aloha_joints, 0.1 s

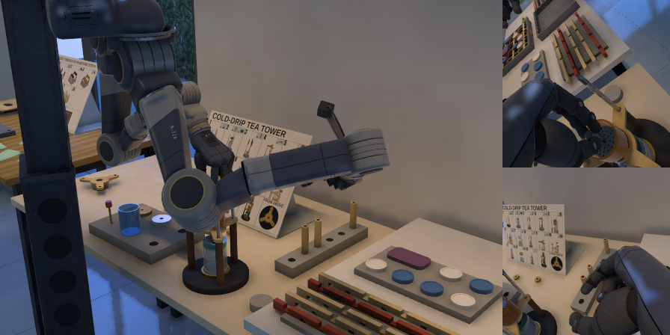R joints 78 51 -59 75 104 -105 -21, 384 -322 321, -44 63 -64, 82 57 0, 13, tips 15 27 124, 16 67 125, 6 43 74, -10 40 66, -21 39 59. L joints -73 0 17 121 6 -84 -7, 236 -92 228, -1 -1 -100, -41 91 -1, 3, tips 16 -37 124, 24 -53 126, 6 -56 125, -10 -43 56, -22 -42 51. Torso joints 661. Base. Camera -110 -1365 772, 31 89 -35, 94 -34 -2
[-1.281, -0.003, 0.289, 2.118, 0.106, -1.469, -0.129, 0.03, 0.016, -0.037, 0.124, 0.024, -0.053, 0.126, 0.006, -0.056, 0.125, -0.010, -0.043, 0.056, -0.022, -0.042, 0.051, 1.369, 0.889, -1.032, 1.304, 1.816, -1.840, -0.371, 0.14, 0.015, 0.027, 0.124, 0.016, 0.067, 0.125, 0.006, 0.043, 0.074, -0.010, 0.040, 0.066, -0.021, 0.039, 0.059, 0.661, 0.000, 0.000, 0.000]

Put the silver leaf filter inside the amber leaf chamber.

[-1.280, -0.031, 0.283, 2.095, 0.110, -1.416, -0.126, 0.00, 0.017, -0.047, 0.121, 0.023, -0.048, 0.124, 0.006, -0.050, 0.122, -0.010, -0.043, 0.056, -0.021, -0.042, 0.051, 1.369, 0.889, -1.032, 1.304, 1.816, -1.841, -0.371, 0.14, 0.015, 0.027, 0.124, 0.015, 0.066, 0.125, 0.006, 0.043, 0.074, -0.010, 0.040, 0.066, -0.021, 0.039, 0.059, 0.661, 0.000, 0.000, 0.000]
